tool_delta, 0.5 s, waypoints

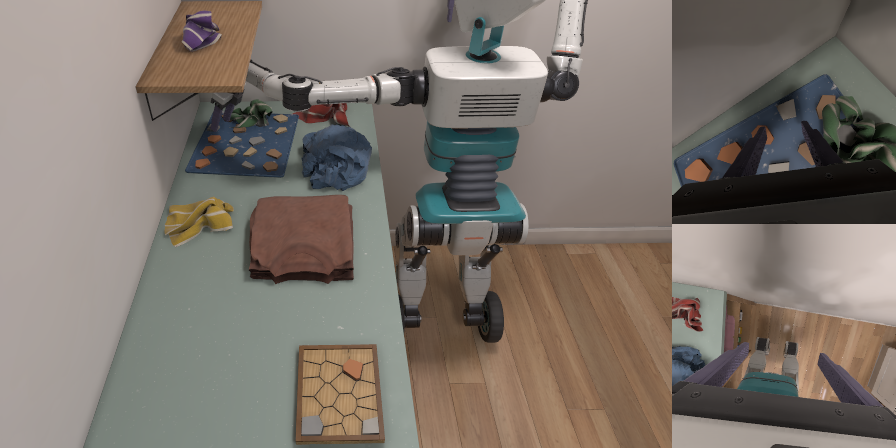R 451 685 1802, 0 100 0, 100 0 4, 128. L -409 1008 1664, -35 92 18, 45 0 89, 64. Base. Camera 1060, 0 67 74, 100 0 0

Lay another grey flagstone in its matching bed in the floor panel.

R500500500500500500500 L554508528500501500500 B500500500
